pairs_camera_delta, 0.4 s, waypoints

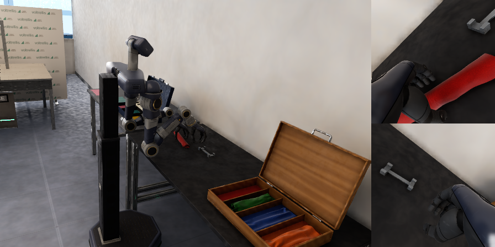R 73 109 1935, -7 93 35, 90 -9 42, 24, tips 15 27 124, 21 66 125, 4 66 125, -13 67 122, -28 69 109. L -33 109 2322, -7 94 32, -95 4 -32, 64, tips 15 -7 124, 21 -86 125, 4 -86 125, -12 -87 122, -28 -90 109. Base. Camera 1799, 8 -93 -35

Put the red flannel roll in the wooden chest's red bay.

R: position x=+0 y=+0 z=+0 thumb thumb_x=+0 thumb_y=+0 thumb_z=+0 index index_x=+0 index_y=+0 index_z=+0 middle middle_x=+0 middle_y=+0 middle_z=+0 ring ring_x=+0 ring_y=+1 ring_z=+0 little little_x=+0 little_y=+0 little_z=+0 | L: position x=-1 y=+11 z=+5 grip=+1 thumb thumb_x=+0 thumb_y=+0 thumb_z=+0 index index_x=+0 index_y=+0 index_z=+0 middle middle_x=+0 middle_y=+0 middle_z=+0 ring ring_x=+0 ring_y=+0 ring_z=+0 little little_x=+0 little_y=+0 little_z=+0 | base forward=+0 left=+0 turn_left=+0.0
